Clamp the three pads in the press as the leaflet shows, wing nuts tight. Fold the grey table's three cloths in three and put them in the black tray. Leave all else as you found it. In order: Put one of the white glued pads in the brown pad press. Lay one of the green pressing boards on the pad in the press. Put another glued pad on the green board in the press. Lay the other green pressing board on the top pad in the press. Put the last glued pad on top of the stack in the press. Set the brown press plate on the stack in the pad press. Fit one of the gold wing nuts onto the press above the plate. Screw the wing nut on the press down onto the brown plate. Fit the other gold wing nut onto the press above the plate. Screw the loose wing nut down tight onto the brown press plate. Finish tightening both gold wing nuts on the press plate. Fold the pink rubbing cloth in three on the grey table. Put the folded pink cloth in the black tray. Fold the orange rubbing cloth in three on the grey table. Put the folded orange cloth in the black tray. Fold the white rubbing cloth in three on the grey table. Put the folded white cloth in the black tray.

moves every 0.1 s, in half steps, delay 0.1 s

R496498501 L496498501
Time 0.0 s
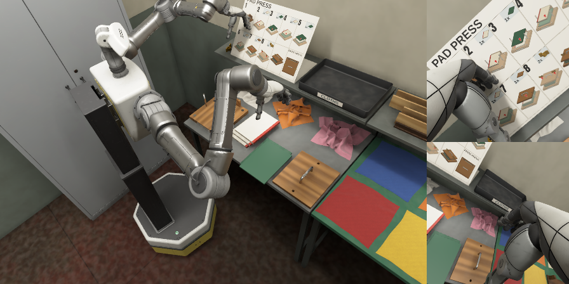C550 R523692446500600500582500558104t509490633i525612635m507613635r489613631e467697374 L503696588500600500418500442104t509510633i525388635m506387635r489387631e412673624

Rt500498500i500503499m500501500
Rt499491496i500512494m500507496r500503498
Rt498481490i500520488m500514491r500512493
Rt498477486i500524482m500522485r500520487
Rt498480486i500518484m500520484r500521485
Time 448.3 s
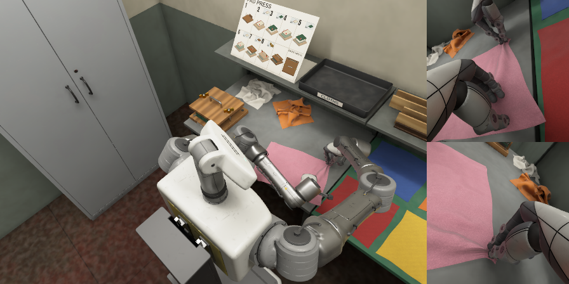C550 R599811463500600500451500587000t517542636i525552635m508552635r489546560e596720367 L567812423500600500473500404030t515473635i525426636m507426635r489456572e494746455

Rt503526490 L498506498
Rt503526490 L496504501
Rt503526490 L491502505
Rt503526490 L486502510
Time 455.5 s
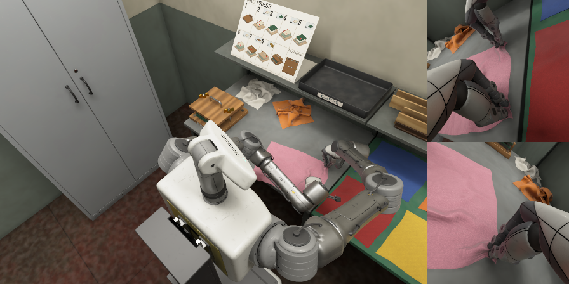C550 R596811460500600500451500587000t517542636i525552635m508552635r489546560e600716364 L572813420500600499481499402000t517460635i525448635m507447636r489456570e498748449

R499482494500502500500t503526490 L495486503t503475491r500500497
R500476490500506500500t503526490 L495478505502502500500t503475491r500500497
R500472488500508500500t503526490 L493470505500508500500t503476491i498508496r500500497
R501470484500510500500t503526490 L491466507500512500500t503476491r500500497e495476528
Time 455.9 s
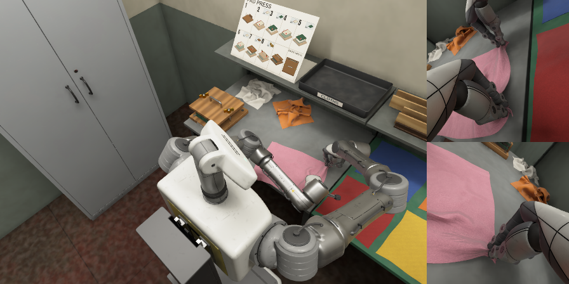C550 R597807458500600500454500589000t517542636i525552635m508552635r489546560e603711362 L571809421500600500479500402000t517459635i525448635m503450635r489456566e497746451

R503470484500510498500t503526490 L488466510500514500500t503476490r500499497
R503472484500510498500t503526490 L490468511500514500500t503476491r500499497
R502474486500510500500t503526490e508466499 L490472509500514500500t503476491r500499497
R500478486500510500500t503526490e506470499 L493476507500512500500t503476491
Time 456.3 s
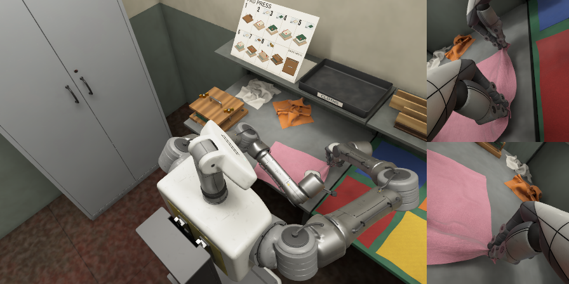C550 R598801455500600500461500592000t517542636i525552635m508552635r489546560e606702360 L570803423500600500469500405000t517459635i525448635m503450635r489455562e496742457

R500480488500508500500t503526490e504476499 L493478507500510500500t503476491r500499498
R500482490500506500500t503526490e502480500 L493480505500508500500t503476491
R499488492t503526490e500486498 L493486503500506500500t503476491r500499499
R499492496500502500500t503526490 Lt503476491
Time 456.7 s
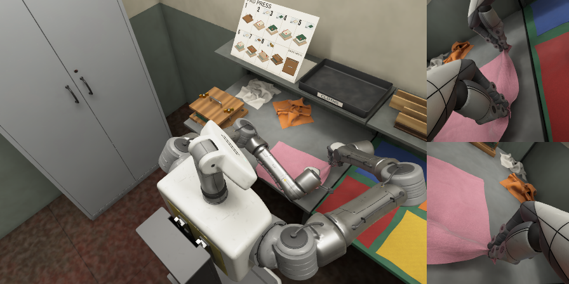C550 R599798453500600500465500594000t517542636i525552635m508552635r489546560e606695360 L569799424500600500463500407000t517459635i525448635m503450635r489454560e494739460

Rt503526490 Lt503476491
Rt503526490 Lt503476491
Rt503526490 Lt503476491
R494496497t503526490 L496494499500502500500t503476491
R494486499500504500500t503526490 L488482500500506498500t503476491
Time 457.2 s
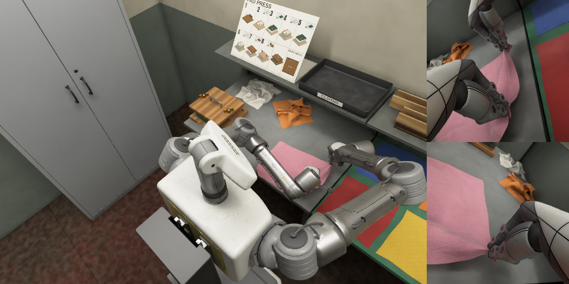C550 R599798453500600500465500594000t517542636i525552635m508552635r489546560e607695360 L569799424500600500463500407000t517459635i525448635m503450635r489454560e494739460

R494474501502506500500t503526490 L477468502502512498500t503476491
R495462503504510501500t503526490 L468458507502520498500t503476491e480468537
R495452503504514501500t503526490e495448507 L462450510502524498500t503476491e472460546
R494442501504516501500t503526490e509468483 L457442515504528499500t503476491e463454553
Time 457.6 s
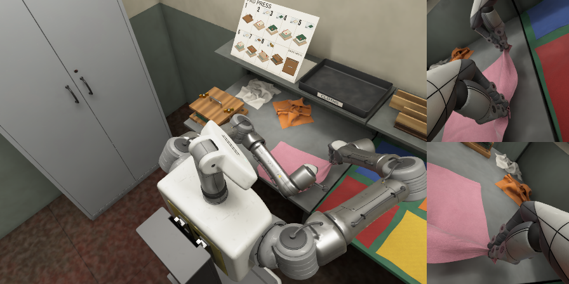C550 R599793454499600502470498596000t517542636i525552635m508552635r489546560e606685361 L564793425501600501453502412000t517458635i525448635m503450635r489454560e490733467

R490440498504518501500t503526490e526504452 L454440521504530499500t503477491e454450555
R491438494506520501500t503526490 L459436530504530499500t503477491e448442558
R493436493506522501500t503526490 L464436534503530496500t503477491e442438557
R495438495506524501500t503526490 L465438541503530496500t503477491
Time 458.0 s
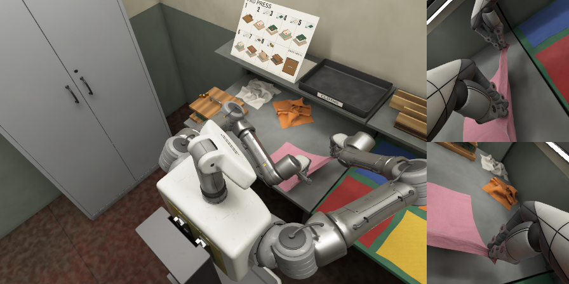C550 R598780454500600505483495598000t517542636i525552635m508552635r489546560e612687349 L556780430504600504436505424000t517458635i525448635m503451634r489454560e479722479

R495438495506526501500t503526490 L466438547503530496500t503477491
R495440495506528501500t503526490 L469438554505530497500t503477491
R493440495504528501500t503526490 L472438556503528496500t503477491
R493442495504530501500t503526490 L478440557503526496500t503477491e415424534
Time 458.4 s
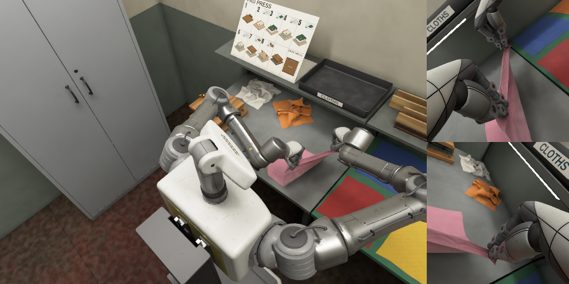C550 R597767454501600509502491600000t517542636i525552635m508551635r489546560e614689342 L549767440507600506421509440000t517458635i525449635m503451634r489454560e463709488

R495438495506530499500t503526490 L482440560503526496500t503477491e416422526
R495440491506528499500t503526490 L484440558503524496500t503477491e418432519
R493440491504526499500t503526490 L488438557501522496500t503477491
R493434491504524499500t503526490 L495434556501522496500t503477491
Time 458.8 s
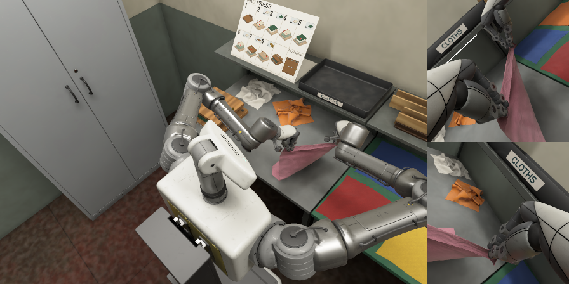C550 R596755453503599512523488597000t517542636i525552635m508551635r489546560e615687338 L546755453511599506412512455000t517458635i525449635m503451634r489454560e446694493

R493432491502524498500t503526490e497466504 L498432559501522496500t503477491
R493430491502524498500t503526490e497462504 L504430560501520496500t503477491
R493432493502522498500t503526490e494462509 L508430558501518496500t503477491
R495434495503522496500t503526490e494466511 L514432559501518496500t503477491
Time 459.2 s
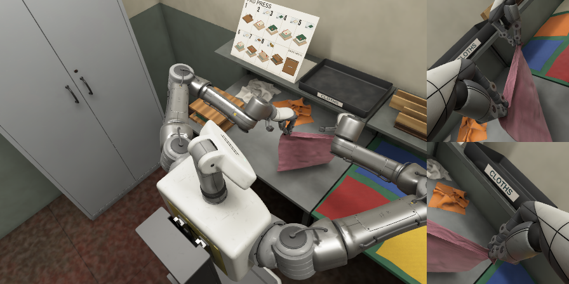C550 R595741451506599514539485591000t517542636i525552635m508551635r489546560e615680338 L547741465514599505406515469000t517458635i525449635m503451634r489454560e434681492

R498438498505522497500t503526490e491470517 L520438560501516496500t503477491
R498450500505520497500t503526490e491476519 L523450559501514494500t503477491
R499462504503518496500t503526490 L525460557501512494500t503477491
R502474511503516496500t503526490 L529472554501510494500t503477491
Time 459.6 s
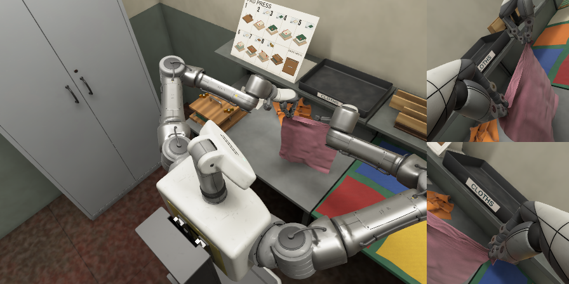C550 R595731451509598516551482584000t517542636i525552635m508551635r489546560e614675340 L550731476517598503404517479000t517458635i525449635m503451635r489454560e431674491

R508482513504514499500t503526490 L532482552501508494500t503477491
R513488518504510499500t503526490 L534490548503508494500t503477491
R515490519503508496500t503526490 L535490546503506496500t503477491
R515492519503508496500t503526490 L531494542503504496500t503477491e535490500
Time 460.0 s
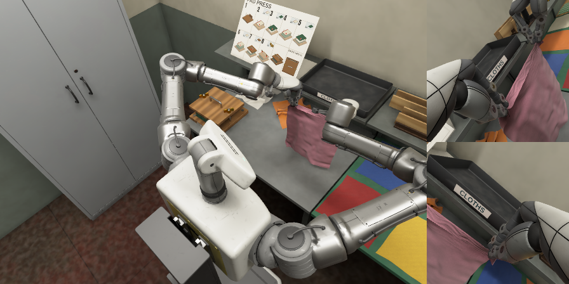C550 R597726456512598517559479578000t517542636i525552635m508551635r489546560e612674345 L558726489522598502403522487000t517458635i525449635m503451635r489454560e435671491

R513494516503506496500t503526490 L529496535501502496500t503477491e535492500
R514494514503506496500t503526490 L524496528501502496500t503477491e528500501
R511496510t503526490 L519498521t503477491
R505498505502502498500t503526490 L511498510t503477491
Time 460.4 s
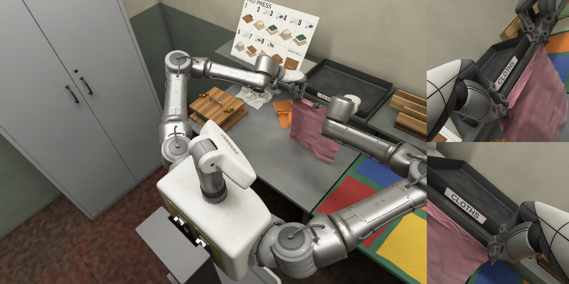C550 R600725460515597518562477575000t517542636i525552635m508551635r489546560e611674348 L564726496524597502403524489000t517458635i525449635m503450635r489454560e440670491

Rt503526490 Lt503477491
Rt503526490 Lt503477491
Rt503526490 Lt503477491
Rt503526490 Lt503477491
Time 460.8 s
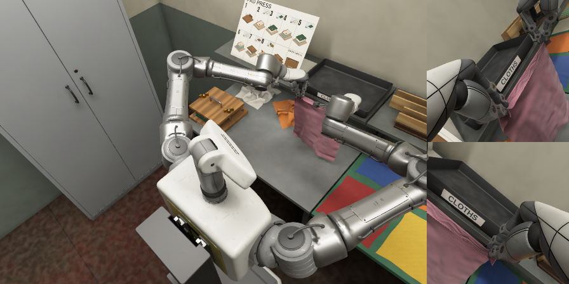C550 R601726460516597518562476575000t517542636i525552635m508551635r489546560e611675348 L565726497524597502404524489000t517458635i525449635m503450635r489454560e440670491

Rt503526490 Lt503477491
R503500496t503526490 Lt503477491
Rt503526490 L501500496t503477491
Rt503526490 Lt503477491
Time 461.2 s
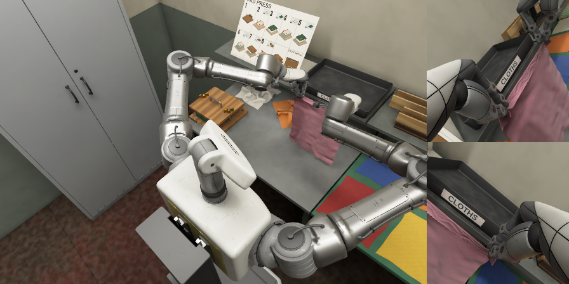C550 R601726460516597518562476575000t517542636i525552635m508551635r489546560e611675348 L565726497524597502404524489000t517458635i525449635m503450635r489454560e440670491

Rt503526490 Lt503477491
Rt503526490 Lt503477491
Rt503526490 Lt503477491
Rt503526490 Lt503477491
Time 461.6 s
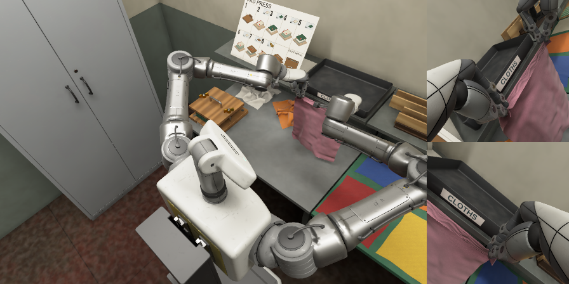C550 R601726460516597518562476575000t517542636i525552635m508551635r489546560e611675348 L565726497524597502404524489000t517458635i525449635m503450635r489454560e440670491

Rt503526490 Lt503477491
Rt503526490 Lt503477491
Rt503526490 Lt503477491
Rt503526490 Lt503477491
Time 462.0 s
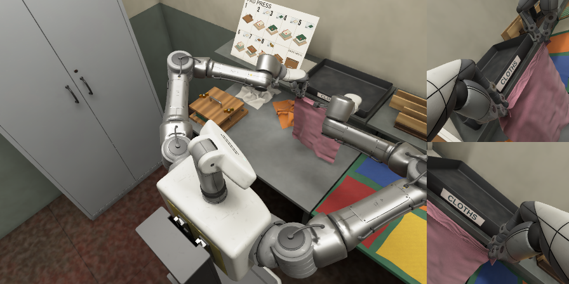C550 R601726460516597518562476575000t517542636i525552635m508551635r489546560e611675348 L565726497524597502404524489000t517458635i525449635m503450635r489454560e440670491

Rt503526490 Lt503477491
Rt503526490 Lt503477491
Rt503526490 Lt503477491
Rt503526490 Lt503477491
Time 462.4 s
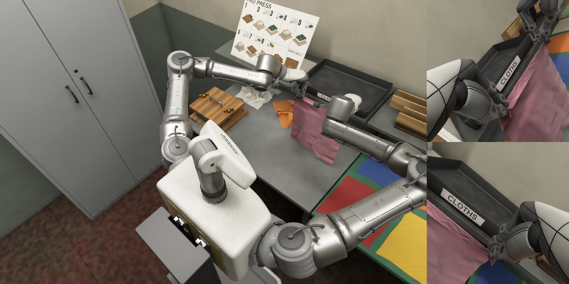C550 R601726460516597518562476575000t517542636i525552635m508551635r489546560e611675348 L565726497524597502404524489000t517458635i525449635m503450635r489454560e440670491

Rt503526490 Lt503477491
Rt503526490 Lt503477491
Rt503526490 Lt503477491
Rt503526490 Lt503477491
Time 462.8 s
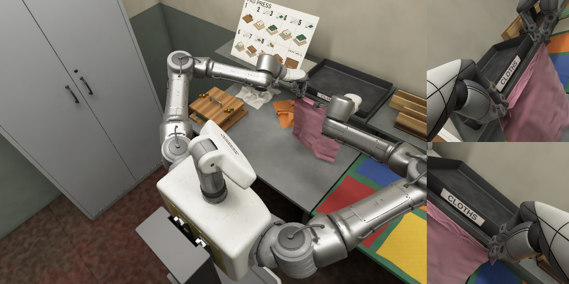C550 R601726460516597518562476575000t517542636i525552635m508551635r489546560e611675348 L565726497524597502404524489000t517458635i525449635m503450635r489454560e440670491

Rt503526490 Lt503477491
Rt503526490 Lt503477491
Rt503526490 Lt503477491
Rt503526490 Lt503477491
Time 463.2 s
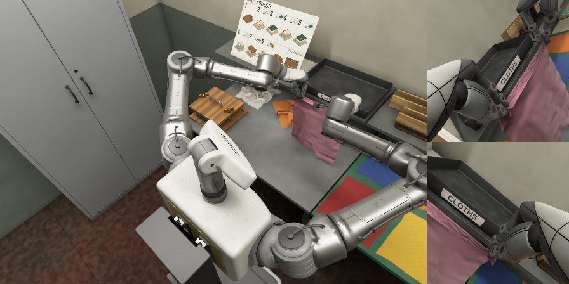C550 R601726460516597518562476575000t517542636i525552635m508551635r489546560e611675348 L565726497524597502404524489000t517458635i525449635m503450635r489454560e440670491

Rt503526490 Lt503477491
Rt503526490 Lt503477491
Rt503526490 Lt503477491
Rt503526490 Lt503477491
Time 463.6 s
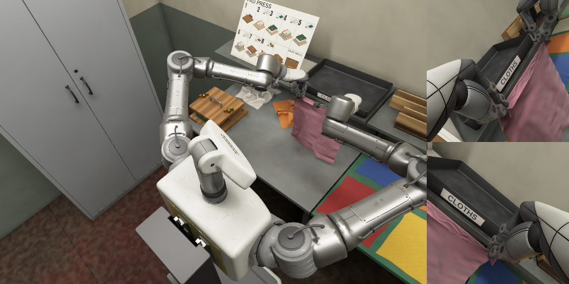C550 R601726460516597518562476575000t517542636i525552635m508551635r489546560e611675348 L565726497524597502404524489000t517458635i525449635m503450635r489454560e440670491

Rt503526490 Lt503477491
Rt503526490 Lt503477491
R499500496t503526490 L499500496t503477491
R499512494t503526490 L497512495t503477491
R495526491t503526490 L495526493t503477491
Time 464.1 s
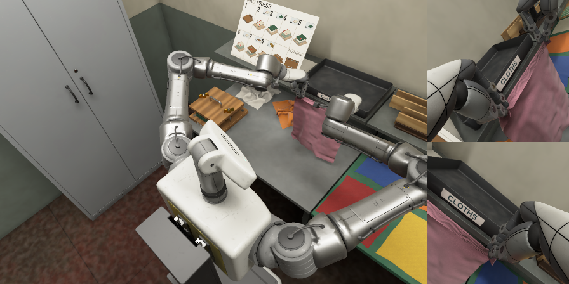C550 R601726460516597518562476575000t517542636i525552635m508551635r489546560e611676348 L565726497524597502404524489000t517458635i525449635m503450635r489454560e440671491

R492536488t503526490e502520502 L491536490t503477491
R486538486t503526490 L486538486t503477491
R476536476t503526490 L476538476t503477491
R468536464t503526490 L466536464t503477491
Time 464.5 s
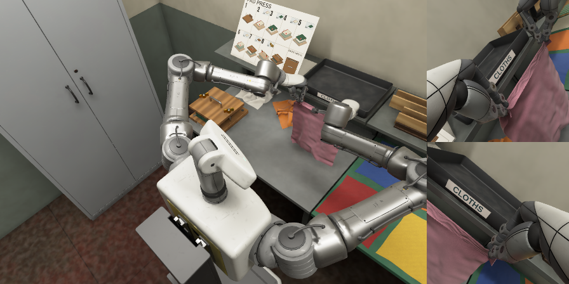C550 R599733459516597518562476575000t517542636i525552635m508551635r489546560e612679348 L564733496524597502404524489000t517458635i525449635m503450635r489454560e439675492

R461534457t503526490 L458534458t503477491
R457532456t503526490 L457532456t503477491
R457534456t503526490e503522494 L457532456t503477491
R458534458t503526490e503516496 L458534458t503477491
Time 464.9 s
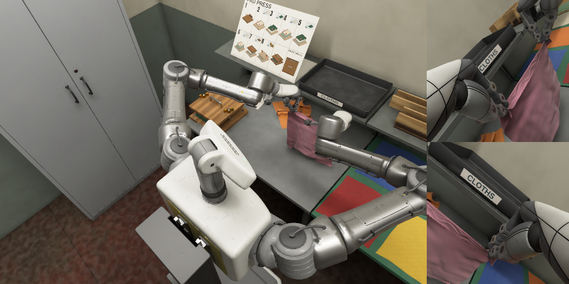C550 R591741450516597519562475574000t517542636i525552635m508551635r489546560e613685345 L555741487524597503404524489000t517458635i525449635m503450635r489454560e430683492

R460534459498500502500t503526490 L459534457t503477491
R460532459t503526490 L459532457500500502500t503477491
R459532457498500502500t503526490 L459532457t503477491
R459532457498500502500t503526490 L460530459500502502500t503477491
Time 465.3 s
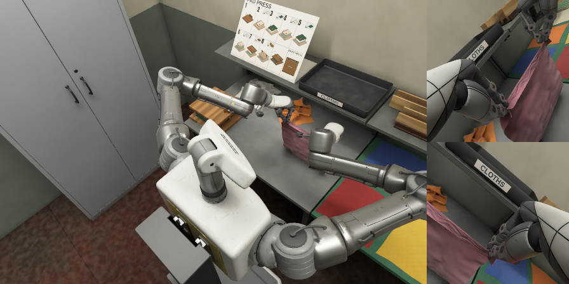C550 R582748442515597518562476575000t517542636i525552635m508551635r489546560e614690344 L546748479524597502404524489000t517458635i525449635m503450635r489454560e423690491

R460532459498500502500t503526490e500526498 L458532458499502504500t503477491
R462534461498500502500t503526490e498522502 L460534459t503477491e482518499
R464534461498500502500t503526490 L464536461499500504500t503477491
R466534464498500502500t503526490 L466536464499500504500t503477491
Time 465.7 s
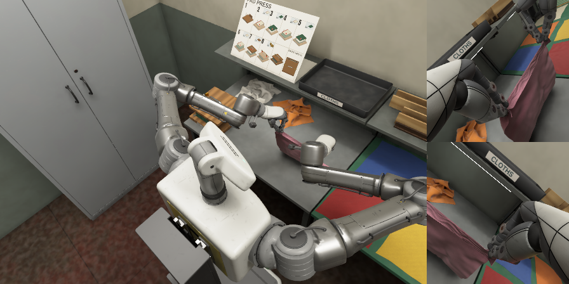C550 R574755434514597517562478575000t517542636i525552635m508551635r489546560e613695344 L538755471522597502403522490000t517458635i525449635m503450635r489454560e418694490

R466544464495500503500t503526490 L466544464499500504500t503477491
R465544466495500503500t503526490 L467544466499500504500t503477491
R467548466495500503500t503526490e493536505 L467546466499500506500t503477491
R469550466495500503500t503526490e493536503 L467548466499500506500t503477491
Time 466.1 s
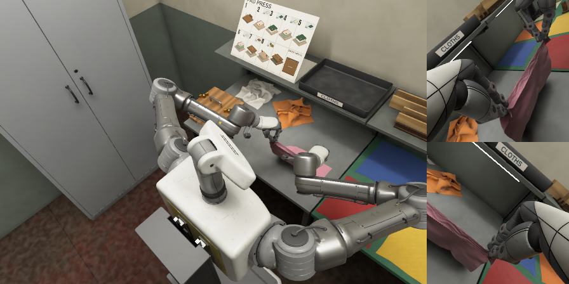C550 R567764427512598515563481575000t517542636i525552635m508551635r489546560e612703345 L531764464520598502403520489000t517458635i525449635m503450635r489454560e415701489

R473550469495500503500t503526490e494536501 L471550469501500506500t503477491
R474552473495500503500t503526490e494538501 L476552474501500506500t503477491
R481550481495500503500t503526490e492536501 L483552481499500506500t503477491
R488550486495500505500t503526490e495532495 L488550486499500506500t503477491
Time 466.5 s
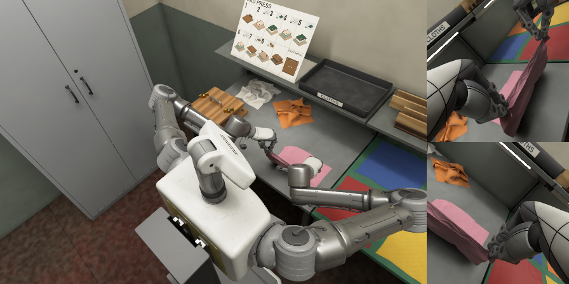C550 R561775421510599512563484576000t517542636i525552635m508551635r489546560e610711345 L525775458516599502402516489000t517458635i525449635m503450635r489454560e413708487

R493546491495500503500t503526490e497526495 L492546488499500506500t503477491
R495544491495500503500t503526490e494524497 L495542491499498506500t503477491
R497538493497500504500t503526490e494520497 L497536495501496506500t503477491
R499534494497500504500t503526490 L497532495501496504500t503477491
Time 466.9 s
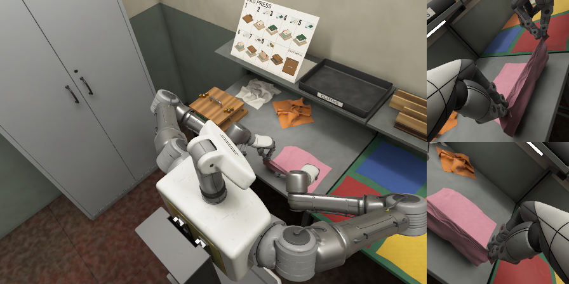C550 R560785420508599508564489576000t517542636i525552635m508551635r489546560e609717345 L524785457511599501401511488000t517458635i525449635m503450635r489454560e415714487

R499528496t503526490 L499530496499496504500t503477491
R500522498498500502500t503526490 L499522496t503477491
Rt503526490 L498512498t503477491
Rt503526490 Lt503477491
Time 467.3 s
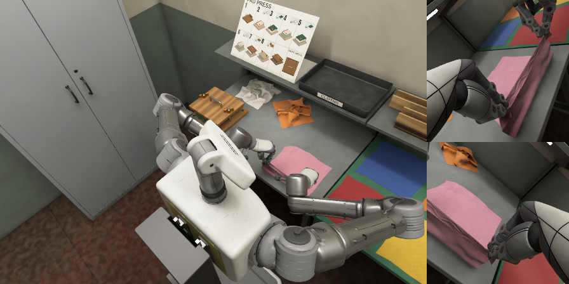C550 R560791419506600507564491576000t517542636i525552635m508551635r489546560e608720345 L523791456509600501401509486000t517458635i525449634m503451634r489454560e416718486

R499498496t503526490 L500498498t503477491
Rt503526490 Lt503477491
Rt503526490 Lt503477491
Rt503526490 Lt503477491
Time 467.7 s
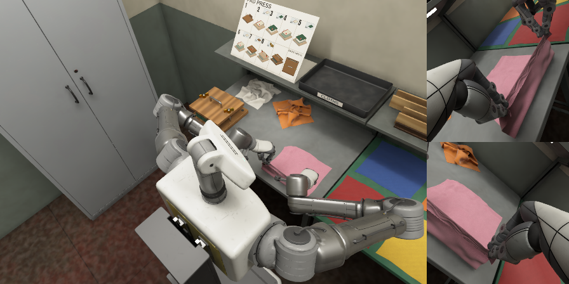C550 R559791419506600507564491576000t517542636i525552635m508551635r489546560e608720344 L524791456509600501401509486000t517458635i525449634m503450634r489454560e416718486

Rt503526490 Lt503477491
R502500500t503526490 L502500500t503477491
R509504508498500502500t503526490 L507504505501498504500t503477491
R516508513497500504500t503526490 L514508513501496506500t503477491
R521514518495500503500t503526490 L521514518499494506500t503477491
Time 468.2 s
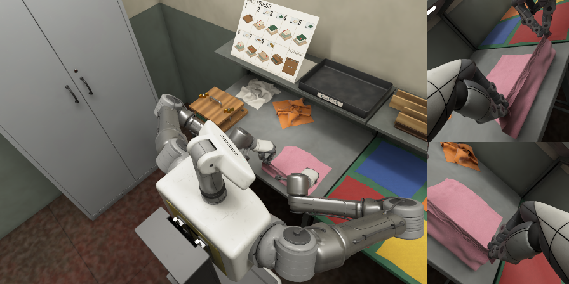C550 R561792421505600505564493577000t517542636i525552635m508551635r489546560e609719344 L525792458507600501401507485000t517458635i525449634m503450634r489454560e418718486

R523518518495500503500t503526490e501492504 L525518520499494506500t503477491
R523522520495500503500t503526490e501494504 L525522520499494506500t503477491
R525526520497500504500t503526490e500500502 L523526522499492506500t503477491
R523530520497500504500t503526490e497506504 L523530520501494504500t503477491
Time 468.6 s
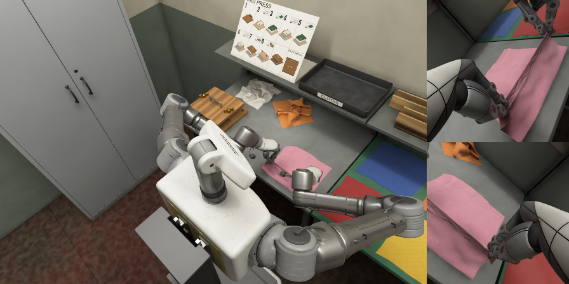C550 R566797426502600502564497577000t517542636i525552635m508551635r489546560e608719345 L530797463503600500402502480000t517458635i525449634m503450635r489454560e425720487

R521532518497500504500t503526490e495508505 L521532518501494504500t503477491
R518534515t503526490 L518532515t503477491
R516532513500500502500t503526490 L514530513500494502500t503477491
R512530510t503526490 L511530510t503477491
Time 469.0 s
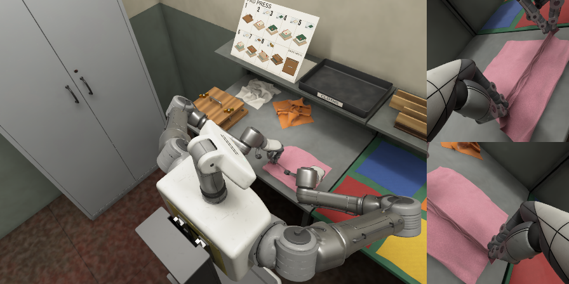C550 R570804429500600500564500577000t517542636i525552635m508551635r489546560e607721346 L534804466500600499403500476000t517458635i525449634m503450635r489454560e429724486

R511526508t503526490 L511526508500496500500t503477491
R507522505t503526490 L509522508502496498500t503477491
R506520503t503526490 L505518505502496498500t503477491e513514496
R506518503t503526490 L504516501500496500500t503477491
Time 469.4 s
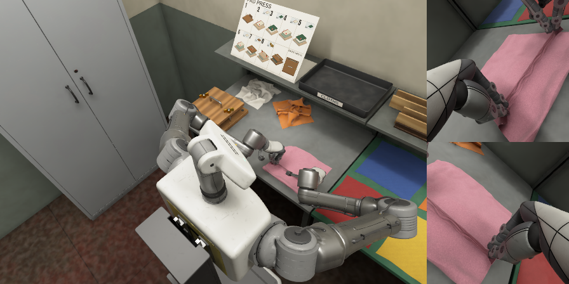C550 R572809431500600500564500577000t517542636i525552635m508551635r489546560e606724347 L536809468500600500404500474000t517458635i525449634m503450635r489454560e431728485

R504512501t503526490 L504512501t503477491
R502506498t503526490 Lt503477491
Rt503526490 Lt503477491
Rt503526490 Lt503477491
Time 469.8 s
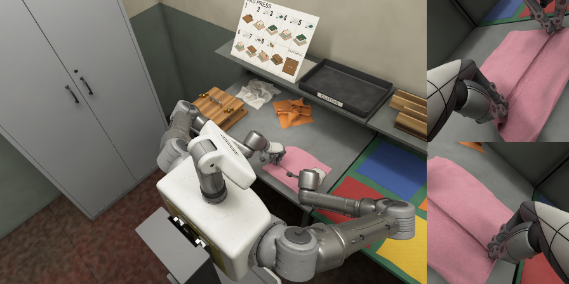C550 R572811432500600500564500577000t517542636i525552635m508551635r489546560e605725347 L536811469500600499404500473000t517458635i525449634m503451634r489454560e432728485

R500498498t503526490 Lt503477491
Rt503525491m498493496 L500500500t502478491i499503499m503507496
R504498501t501513494i500500499m499502498r500499503e501492506 L502500502502498500500t501489495i500497500m504498499r500501503
R506500503t499496498i501513501m500515500r500499507 L504498503t499505499i501486502m502486501r500502508
R506498503t498486499i501519501m500519501r500498510 L504498503500498500500t497516500i501479501m500483500r500501508
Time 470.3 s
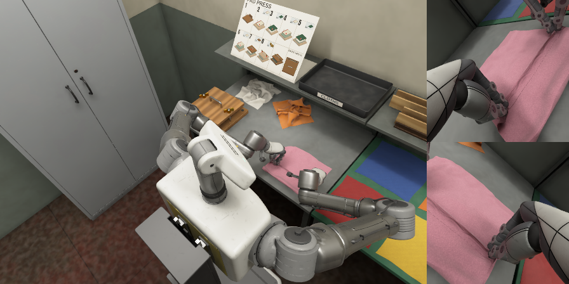C550 R572811432500600500564500577000t517542636i525553635m506552635r489546561e606725347 L537811469500600500404500472000t517457635i525448635m507448635r489454561e432729485

R504498503t497483500i500519499m500520502r500498508 L506498503500498500500t497518500i501480499m500481500r500501506
R504498503t498488500i500513499m500511501 L506498503t498512500i500488499r500501504
R504498503i500505500m500504500 L506498503500498500500t499503500
R506498503 L504498503m500499500
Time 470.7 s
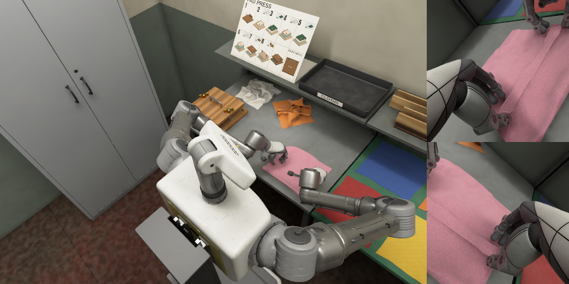C550 R574811433500600500564500577031t515528634i525574635m507574636r489543571e606724347 L538811470500600500404500471031t515473634i526426635m507426635r489456570e434729485

R506498503i500499500 L504496501500498498500t500499500
R504498503 L506496501
R504498503 L506498503500496500500
R507498505 L507498509500494500500
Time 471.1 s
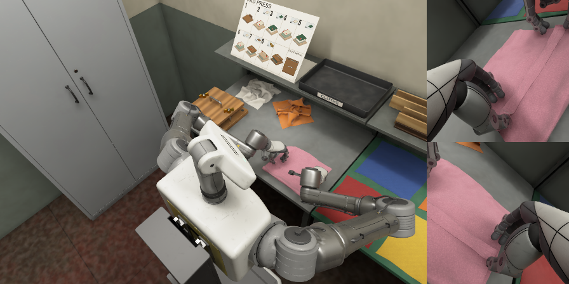C550 R575811434500600500564500577031t515527634i525574635m507574635r489543571e606724348 L539811471501600500405500470030t515472634i526426635m507426635r489457571e434729485

R512496510 L506496513500492500500
R516494513500502500500 L509496520500490500500
R520492515500504500500 L510494522502486500500
R521488518500504500500 L514488525502484500500
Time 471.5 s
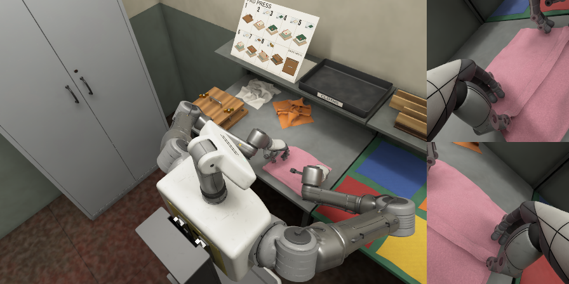C550 R578811437500600500565500576031t515527634i525574635m507574635r489543571e605723349 L540811475500600499407500463030t515472634i526426635m507426635r489457571e435730485

R521482520500504500500e499482516 L518482523500482500500
R521476520500504500500e499480516 L520476524500482500500
R521472520500504500500e499480516 L519472521500480500500
R521470520500504498500e500480514 L519470519502480500500
